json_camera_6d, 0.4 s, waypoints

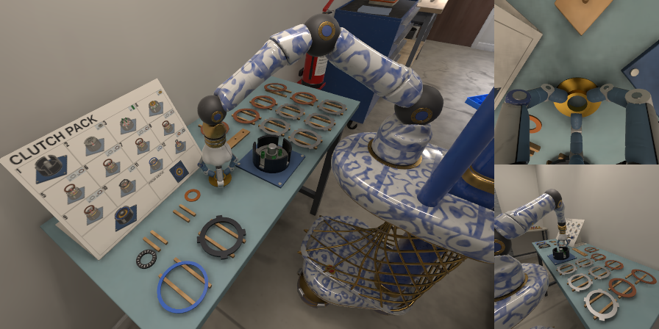R -88 44 825, 0 72 69, 94 23 -25, 33, tips 0 -23 132, 22 12 132, -21 12 132. Base. Camera 604, 0 -72 -69
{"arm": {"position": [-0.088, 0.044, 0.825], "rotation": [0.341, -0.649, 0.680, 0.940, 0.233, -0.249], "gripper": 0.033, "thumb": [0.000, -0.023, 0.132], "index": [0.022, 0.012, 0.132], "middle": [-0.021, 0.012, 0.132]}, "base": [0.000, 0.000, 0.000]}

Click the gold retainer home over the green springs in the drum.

{"arm": {"position": [-0.082, 0.020, 0.806], "rotation": [0.341, -0.649, 0.681, 0.940, 0.233, -0.249], "gripper": 0.018, "thumb": [0.000, -0.019, 0.130], "index": [0.014, 0.008, 0.128], "middle": [-0.014, 0.008, 0.128]}, "base": [0.000, 0.000, 0.000]}
